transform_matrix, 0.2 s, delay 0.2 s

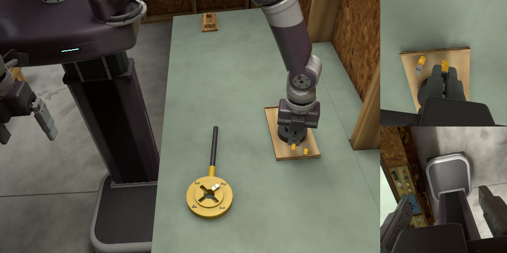R 350 4 282, 0 0 -100, 0 -100 0, 94. L 237 608 68, 0 1 -100, -27 -96 -1, 8. Base. Camera 829 396 757, -70 -7 -71, 1 99 -11
right matrix: 1.000 0.000 -0.002 0.350 0.000 -1.000 -0.003 0.004 -0.002 0.003 -1.000 0.282; gripper: 0.094
left matrix: 0.963 -0.271 -0.001 0.237 -0.271 -0.963 0.014 0.608 -0.005 -0.014 -1.000 0.068; gripper: 0.008
base: 0.000 0.000 0.000

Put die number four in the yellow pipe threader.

right matrix: 1.000 0.000 -0.001 0.350 0.000 -1.000 -0.001 0.003 -0.001 0.001 -1.000 0.282
left matrix: 0.965 0.261 0.001 0.268 0.261 -0.965 0.006 0.552 0.002 -0.006 -1.000 0.089; gripper: 0.000
